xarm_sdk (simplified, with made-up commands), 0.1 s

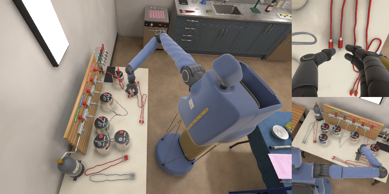R 434 -634 73, 0 0 -100, -96 27 0, 27, tips 0 -25 176, 15 24 178, -15 24 178. Base. Camera 657 349 1460, -21 -53 -82, -95 29 6
arm.set_servo_cartesian([433.7, -633.6, 73.4, 179.9, 0.0, -105.8])
arm.set_gripper_position(150)
arm.move_thumb(0.0, -25.3, 176.1)
arm.move_index(15.2, 23.8, 177.8)
arm.move_middle(-15.2, 24.3, 177.9)
base.move(0.0, 0.0, 0.0)

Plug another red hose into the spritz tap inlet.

arm.set_servo_cartesian([433.2, -635.2, 71.0, 180.0, 0.0, -105.9])
arm.set_gripper_position(151)
arm.move_thumb(0.0, -25.5, 176.1)
arm.move_index(15.2, 24.0, 177.9)
arm.move_middle(-15.2, 24.5, 177.7)
